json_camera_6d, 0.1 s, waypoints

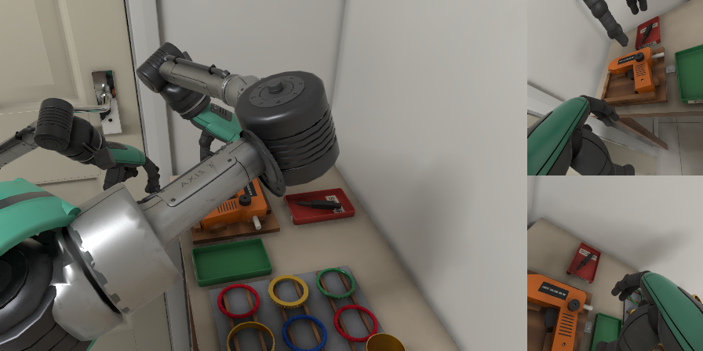R -60 -16 867, -3 82 57, 100 2 2, 70, tips 15 5 124, 24 89 125, 6 90 125, -10 40 66, -21 39 60. L -248 43 898, -3 81 58, -67 41 -62, 66, tips 15 -6 124, 24 -88 125, 7 -87 125, -10 -40 66, -21 -39 59. Base. Camera 659, 3 -81 -58
{"right": {"position": [-0.060, -0.016, 0.867], "rotation": [-0.010, -0.571, 0.821, 1.000, 0.016, 0.023], "gripper": 0.070, "thumb": [0.015, 0.005, 0.124], "index": [0.024, 0.089, 0.125], "middle": [0.006, 0.090, 0.125], "ring": [-0.010, 0.040, 0.066], "little": [-0.021, 0.039, 0.060]}, "left": {"position": [-0.248, 0.043, 0.898], "rotation": [0.742, 0.408, -0.533, -0.670, 0.413, -0.617], "gripper": 0.066, "thumb": [0.015, -0.006, 0.124], "index": [0.024, -0.088, 0.125], "middle": [0.007, -0.087, 0.125], "ring": [-0.010, -0.040, 0.066], "little": [-0.021, -0.039, 0.059]}, "base": [0.000, 0.000, 0.000]}

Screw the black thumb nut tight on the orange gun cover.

{"right": {"position": [-0.061, -0.018, 0.863], "rotation": [-0.024, -0.566, 0.824, 0.999, 0.010, 0.036], "gripper": 0.070, "thumb": [0.015, 0.005, 0.124], "index": [0.024, 0.090, 0.125], "middle": [0.006, 0.090, 0.125], "ring": [-0.010, 0.040, 0.066], "little": [-0.021, 0.039, 0.059]}, "left": {"position": [-0.247, 0.042, 0.899], "rotation": [0.742, 0.408, -0.533, -0.670, 0.412, -0.617], "gripper": 0.067, "thumb": [0.015, -0.006, 0.124], "index": [0.024, -0.088, 0.125], "middle": [0.006, -0.088, 0.125], "ring": [-0.010, -0.040, 0.066], "little": [-0.021, -0.039, 0.059]}, "base": [0.000, 0.000, 0.001]}
